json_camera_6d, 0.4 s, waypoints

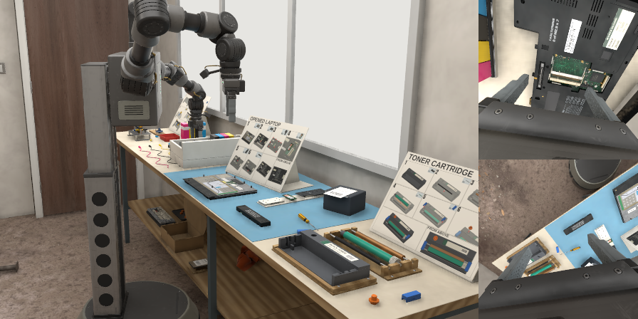R -28 -143 1667, 0 97 24, -10 -24 97, 110. L -250 -117 3002, 0 97 24, 45 21 -87, 110. Base. Camera 1457, 0 -97 -24
{"right": {"position": [-0.028, -0.143, 1.667], "rotation": [-0.995, 0.021, -0.093, -0.095, -0.238, 0.967], "gripper": 0.110}, "left": {"position": [-0.250, -0.117, 3.002], "rotation": [0.894, -0.103, 0.436, 0.448, 0.212, -0.868], "gripper": 0.110}, "base": [0.000, 0.000, 0.000]}

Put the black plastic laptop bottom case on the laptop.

{"right": {"position": [-0.028, -0.143, 1.667], "rotation": [-0.995, 0.021, -0.093, -0.095, -0.238, 0.966], "gripper": 0.110}, "left": {"position": [-0.232, -0.089, 3.018], "rotation": [0.894, -0.107, 0.436, 0.449, 0.217, -0.867], "gripper": 0.110}, "base": [0.000, 0.000, 0.000]}
